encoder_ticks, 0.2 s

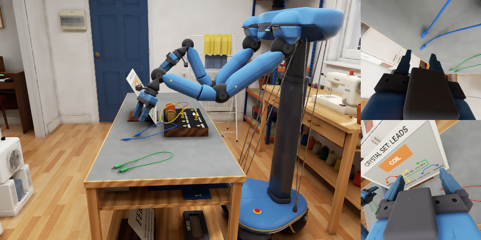R joints 0 34 120 0 -109 22, 645 -215 270, 71 0 -70, -27 -93 -27, 94. L joints -2 46 66 -11 -86 -144, 776 230 102, 45 17 -88, -55 83 -12, 49. Torso joints 589. Base. Camera 701 1490 493, -10 -95 -31, -100 10 1
2046,2440,3416,2045,807,2302,94,2022,2576,2802,1926,1073,406,49,589,0,0,2048

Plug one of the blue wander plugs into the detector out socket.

2046,2440,3416,2045,807,2302,94,2021,2584,2746,1928,1109,279,49,589,0,0,2048
